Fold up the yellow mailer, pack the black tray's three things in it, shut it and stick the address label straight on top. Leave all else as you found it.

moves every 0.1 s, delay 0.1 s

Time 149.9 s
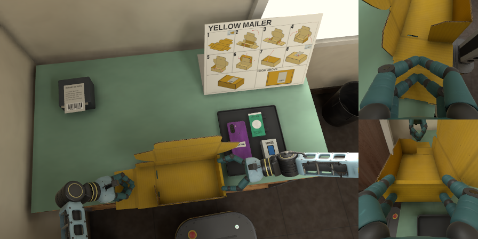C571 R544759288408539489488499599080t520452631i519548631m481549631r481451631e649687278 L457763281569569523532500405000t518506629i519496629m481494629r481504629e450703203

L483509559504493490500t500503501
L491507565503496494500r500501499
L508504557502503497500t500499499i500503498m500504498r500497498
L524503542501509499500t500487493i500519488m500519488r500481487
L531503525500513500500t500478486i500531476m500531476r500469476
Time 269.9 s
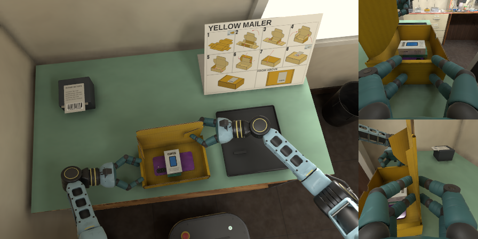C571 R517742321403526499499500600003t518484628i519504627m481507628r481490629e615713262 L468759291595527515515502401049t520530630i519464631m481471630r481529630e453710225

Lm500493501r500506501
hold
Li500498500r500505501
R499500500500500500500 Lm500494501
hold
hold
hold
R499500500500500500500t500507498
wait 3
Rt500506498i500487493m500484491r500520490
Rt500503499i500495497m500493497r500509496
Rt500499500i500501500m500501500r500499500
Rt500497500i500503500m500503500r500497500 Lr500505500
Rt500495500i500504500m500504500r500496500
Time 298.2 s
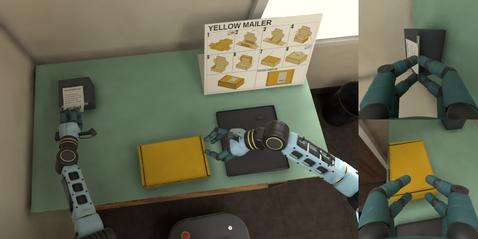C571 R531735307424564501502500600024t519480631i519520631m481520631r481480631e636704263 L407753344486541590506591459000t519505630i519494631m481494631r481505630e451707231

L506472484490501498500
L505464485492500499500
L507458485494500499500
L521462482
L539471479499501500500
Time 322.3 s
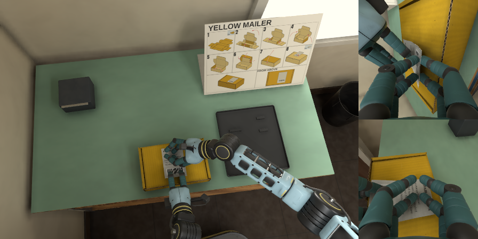C571 R497750305423563505502496600004t519490631i519510631m481510631r481491630e597702254 L501750286488557581508582444001t518510631i519492631m481491631r481508631e488722168

Rr500496502 Lt500507500r500508500
Rr500496503 Lt500506500r500507499
Lt500504500i500498500
hold
Lt500499500i500505498m500504499r500495498
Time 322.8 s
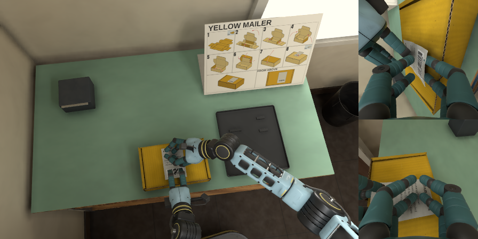C571 R497750305423563504502496600004t519490631i519510631m481510631r481491631e597702254 L501750286488557581508582444015t518517631i519486631m481486631r481517631e488722168

Rm500502501r500495503 Lt500495499i500508497m500507498r500491498
R500511500 Lr500491498
hold
Rr500494503 Lt500497499i500503499m500503499
Lt500499500i500501500m500501500r500500501
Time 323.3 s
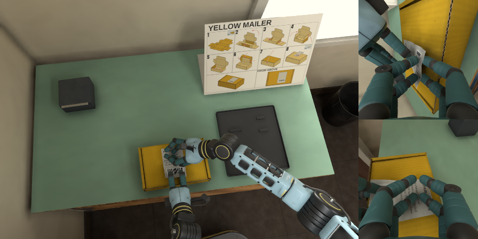C571 R497750305423563504502496600004t519490631i519510631m481509631r481491631e597702254 L501750286488557581508582444003t518512630i519493629m481493629r481509630e488722168

Rm500503502 L499501499500503499500i500499501m500499500
Rr500493503 L499501498500505499500t500501501m500498501
L499501498499506500500
L499500498499506500500i500499501
R500511500r500493503 L499500498500506500500t501502501i500493502m500494502r500505501
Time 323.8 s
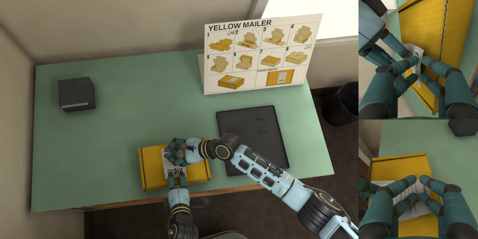C571 R497750305423563504502496600004t519490631i519510631m481509631r481491631e597702254 L502750285493557582505582443004t518513631i519493630m481491630r481510631e484721167

L499500498500505500500r500505500
Rm500504502 Lt500501500r500505500
Rm500505502r500493503 Lm500498500r500504499
hold
hold
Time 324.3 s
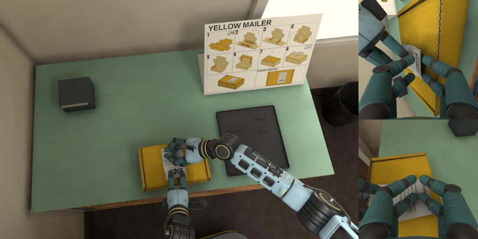C571 R497750305423563504502496600004t519490631i519510631m481509631r481491631e597702254 L502750285497557582502582443011t518514631i519486631m481486631r481516631e481721167

Rm500506501 Lr500501500
Rr500492503
L498500500r500498500
R500511501 L499501500
Rm500505502r500491504 L499501499
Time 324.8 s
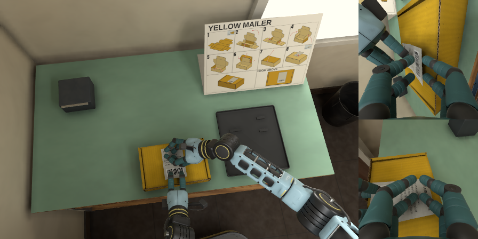C571 R497750305423563504502496600004t519490631i519510631m481510630r481492630e596702254 L502750284496557582502582443011t518514631i519486631m481486631r481516631e481721167

L500501498
R500511501r500490504 L499501498
L500501498
Rm500506503 L500501498
Rr500489505 L500501498
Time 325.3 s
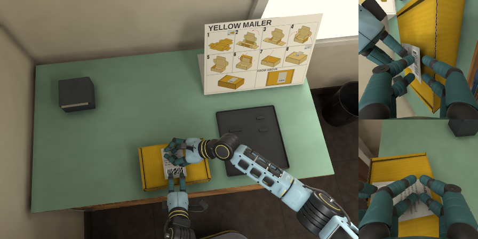C571 R497750305423563504502496600004t519490631i519510631m481510630r481491630e596701254 L502750283496557582502582443011t518514631i519486631m481486631r481514631e481720165

hold
hold
hold
Rr500489504
Rr500488504
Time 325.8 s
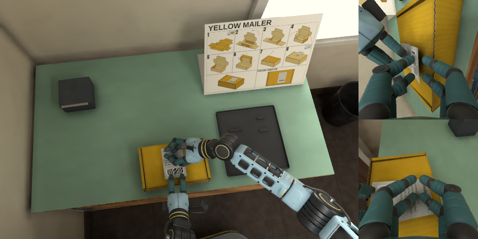C571 R497750305423563504502496600004t519490631i519510631m481509631r481491631e596701254 L502750282496557582502582443011t518514631i519486631m481486631r481514631e481720165

L498502502
L498503503
Rm500507502r500488504
hold
Rr500487504
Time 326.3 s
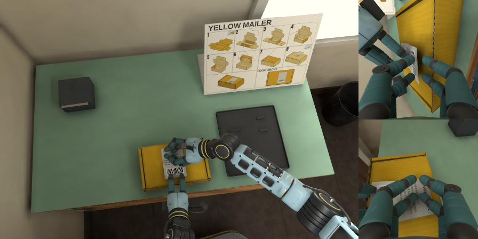C571 R497750305423563504502496600004t519490631i519510631m481510631r481491631e596701254 L502751282496557582502582443011t518514631i519486631m481486631r481514631e481720165

hold
Rm500507503
L499500501
R500509500 L500497496499499500500
R499507499m500508503r500487505 L501493489497497500500
R499506498 L502489482493494499500
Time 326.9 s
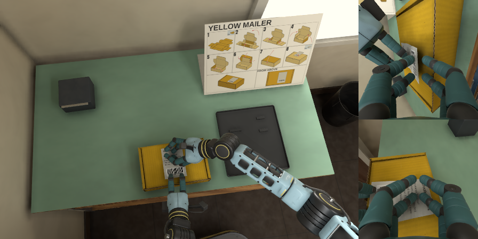C571 R497750305423563504502496600004t519490631i519510631m481509631r481490631e596701254 L502750282496558582503582442011t518514631i519486631m481486631r481514631e481720164

L503486478490492499500
R500507493m500508502 L498481474487492498500
R500507488r500487504 L490477471485494498500
R501507483 L474476472487496498500
R501507480m500504501 L461479476491498499500
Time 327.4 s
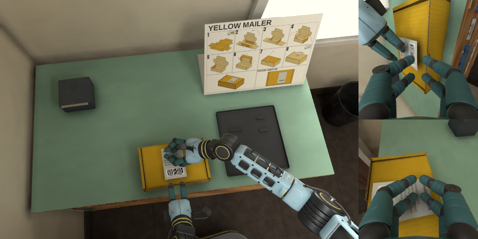C571 R497750304423563505503495600004t519490631i519510631m481514632r481491631e599703253 L500743272490570571510572431012t518514631i519486631m481486631r481514631e483720161

R502507478 L459485483495499500500
R502507479m500495499 L465490489
R502507484m500492498r500486503e509505497 L477494494
Rm500490498
Rm500490498
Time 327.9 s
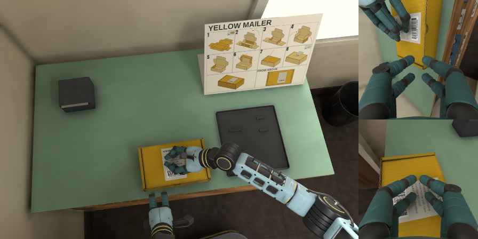C571 R497750297423563505503495600004t519490631i519510631m481518633r481489632e603706252 L487738266490574567511567427012t518514631i519486631m481486631r481514631e475717157

R502506496m500490497
Rm500491497r500489503
Rm500493498
Rm500499500r500488503
Rm500502501
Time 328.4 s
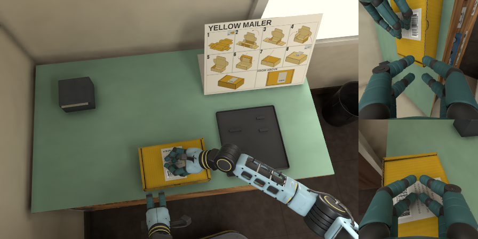C571 R497750297423563505502495600004t519490631i519510631m481507630r481490631e603706252 L486738266490574566511567427012t518514631i519486631m481486631r481514631e475717157

Rm500503501 L502499499
L503499498
Rm500502500
Rm500502500
Rm500502500
Rr500488504
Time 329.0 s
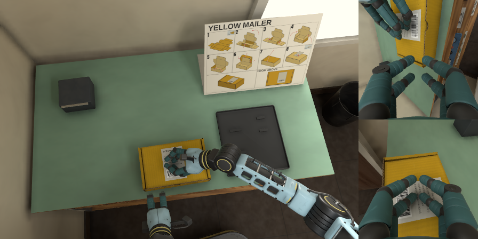C571 R497750297423563505502496600004t519490631i519510631m481510631r481490631e603706252 L487738265489574566511567427012t518514631i519486631m481486631r481514631e475717157

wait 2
R503506492
R504506484499500499500
R506506477498500499500
R505506474497500499500m500499500
R498506479r500487504
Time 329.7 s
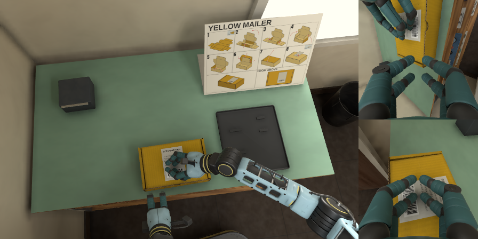C571 R498750292423563504503496600004t519490631i519510631m481511631r481490631e605707251 L487738265490574566511567427012t518514631i519486631m481486631r481514631e475717157

R489505486
R484505496
R483505506
R486505517
R490505525r500493503
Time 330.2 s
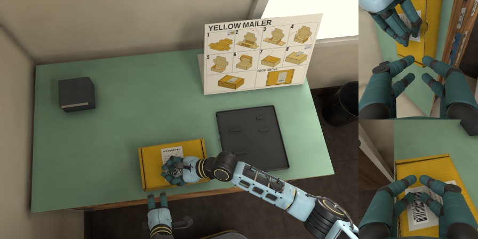C571 R494750290423564503502498600004t519490631i519510631m481510631r481484632e603707250 L487737265489574566511567427012t518514631i519486631m481486631r481514631e475717157

R492505531r500497502
R494506534r500504500
R496506533r500511499
R499507532r500518497
R507507525r500523496
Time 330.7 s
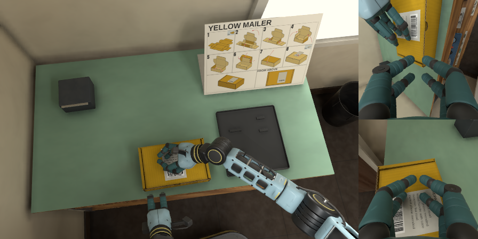C571 R491750302423564501502501600004t519490631i519510631m481510631r481470635e591700254 L487737265489574567511567427012t518514631i519486631m481486631r481514631e475717157

R516507518r500526494
R524507513r500528492
R528507509r500527491
R527507501r500522491 L501500501
R522506490m500502501r500514494
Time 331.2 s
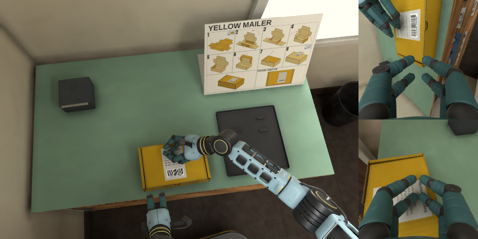C571 R498750307423563503503499600004t519490631i519510631m481508630r481496629e596701255 L487738265490574566511567427012t518514631i519486631m481486631r481514631e475717157

R517506479r500499500e529513494
R513507471m500501501r500494502
R510507467r500492503
R508507464m500496500
R506508465498499499500m500491498
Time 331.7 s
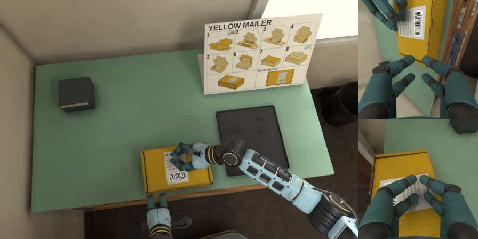C571 R503750298423563505503496600004t519490631i519510631m481520634r481492630e608706252 L487738265490574566511567427012t518514631i519486631m481486631r481514631e475717157

R505508468m500487497r500498501
R504508476m500484496
Rm500482495
Rm500480494
R501508494m500480494
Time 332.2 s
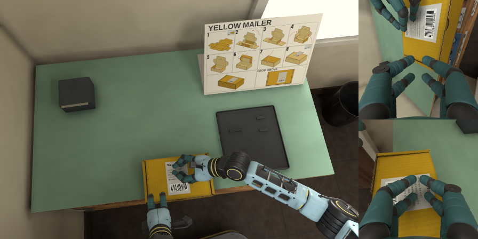C571 R504750290423563505503495600004t519490631i519510631m481517633r481490631e612709249 L487738265489574566511567427012t518514631i519486631m481486631r481514631e475717157

Rm500480493
Rm500481493
R501504496t500492500i500509500m500492495r500491500 Lt500509500i500491500m500491500r500508500
R502494496t500480500i500520500m500507497r500476499 Lt500516500i500484500m500484500r500516500
R505481500m500516499r500471500
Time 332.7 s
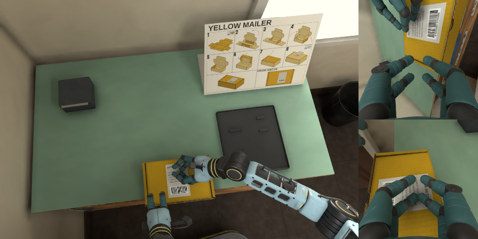C571 R504750290423564503502497600019t519482632i519517631m481507628r481487630e612709249 L486738265490574566511567427026t518521631i519480631m481480631r481520631e475717157

R513466505m500521502r500471499
R523459511499500500500m500516503r500492500
R536459517r500502501
R546463522r500506501
R551470525499500500500r500505501
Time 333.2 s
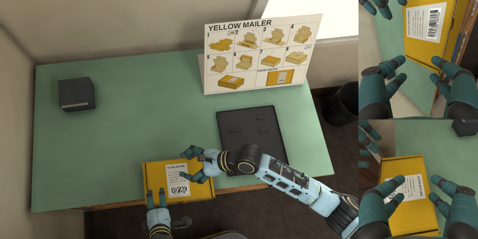C571 R512737294423564503503498600043t519470631i519529631m481528631r481466631e618706252 L487738265490574566511567427043t518530631i519470631m481470631r481530631e475717157

R549477524
R539484519
R527490513499499500500
R514494506
hold
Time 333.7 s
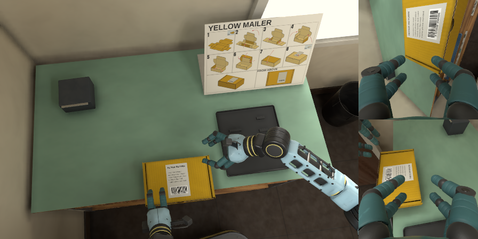C571 R529729302423564502502500600044t519470631i519530631m481529632r481470631e630702253 L487738265489574566511567427043t518530631i519470631m481470631r481530631e475717157

R502499500
hold
hold
R510499501500501500500 L507505489500502500500t500492500i500509500m500508500r500492500
R520498503500502500500 L514511480501504500500t500488500i500512500m500512500r500488500
R531496506500503500500e524493495 L522519473502504500500t500488500i500513500m500512500r500488500
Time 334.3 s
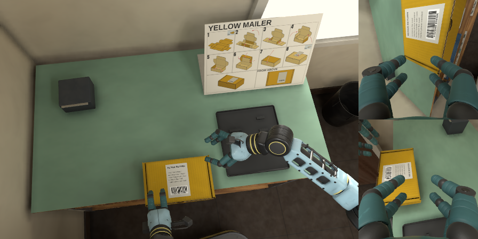C571 R531728303424564502502500600044t519470631i519530631m481529632r481470631e631701253 L488738264490574566511567427036t518526631i519474631m481473631r481527631e475717156

R538494507500503500500 L527525474503503500500t500495500i500506500m500510500r500489500
R536495507500503500500 L531531479504502500500t500495500i500506500m500505500r500495500
R528496506 L532534485506501501500t500499500i500502500m500501500r500499500
R517498504 L529537492507500501500t500495499i500507498m500505498r500496498
L525537496508500501500t501500500i500501500m500501500r500499500
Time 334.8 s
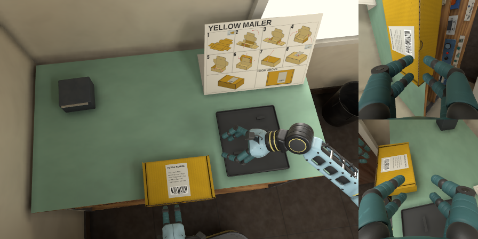C571 R545727306423564505506500600044t519470631i519530631m481529632r481470631e642698250 L500751255492569572508572431014t518516631i519485631m481484631r481516631e483713142

L520535499507501501500t500497499i500506498m500505498r500495498
L514531501505501500500t500497499i500505498m500505499r500494499
L508524506m500505498
L503516511t500500501i500500501m500500501r500501500
L500509516t500502501i500495502m500496502r500504502
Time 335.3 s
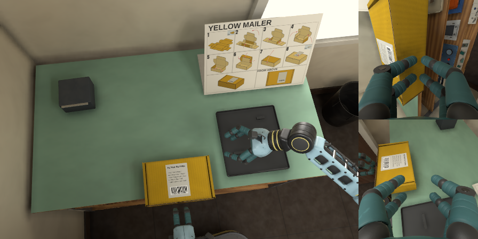C571 R545727306424564505506500600044t519470631i519530631m481529632r481470631e642698250 L506763257492564576507576436005t519512630i519491629m481490629r481510629e491715143

L498504520i500495502m500496502e497510521
L497501525e495511525
L497500528e495511528
L497499530
L497499529i500498501
